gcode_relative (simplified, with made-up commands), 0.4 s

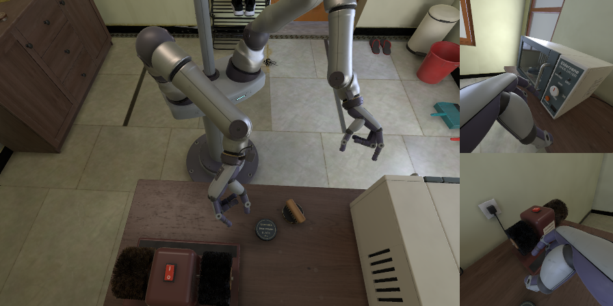R 665 -213 938, 71 12 -69, 3 -99 -14, 22, tips 16 20 137, 25 81 139, 5 36 98, -11 31 88. L 651 251 913, 52 -56 -65, -73 -68 0, 51, tips 16 -1 137, 27 -101 138, 6 -37 98, -11 -30 88. Camera 844 -299 1618, -47 20 -86, 44 90 -3

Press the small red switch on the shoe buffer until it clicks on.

T1 G91 G1 X-1.8 Y-84.9 Z34.1 A1.3 B-0.6 C5.0 S21.8
T2 G91 G1 X0.0 Y0.0 Z0.0 A0.0 B0.0 C0.0 S50.4
